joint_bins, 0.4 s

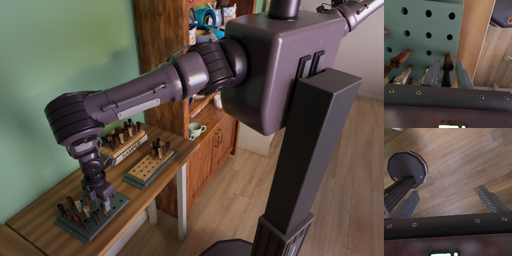R joints 38 141 -50 108 -77 36 76, 193 -588 491, 0 0 -100, 0 -100 0, 110. L joints 48 78 -93 88 -45 -7 31, 330 473 73, 0 0 -100, -92 -39 0, 29. Torso joints 935. Base. Camera -357 597 839, 65 -51 -56, -61 -79 1

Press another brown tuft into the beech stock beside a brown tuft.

128 128 128 128 128 128 128 255 128 127 128 127 128 128 128 0 128 128 128 128
